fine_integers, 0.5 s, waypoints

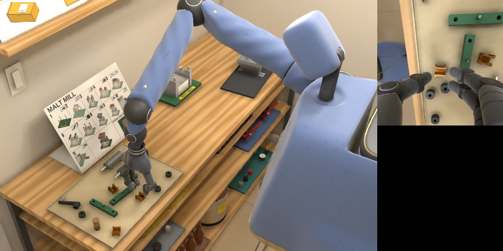R 610 131 70, 0 1 -100, 99 -12 0, 32, tips 0 -28 176, 15 27 178, -15 27 178. Base. Camera -146 1031 1297, 41 -67 -63, -85 -53 1
61022,13121,7006,-23430,-20852,-69,3243,0,-2803,17636,1517,2670,17769,-1517,2709,17768,0,0,0

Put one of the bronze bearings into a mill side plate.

61035,13197,3319,-23433,-20856,-66,3239,0,-2754,17650,1517,2677,17763,-1517,2632,17757,5,-1,-1
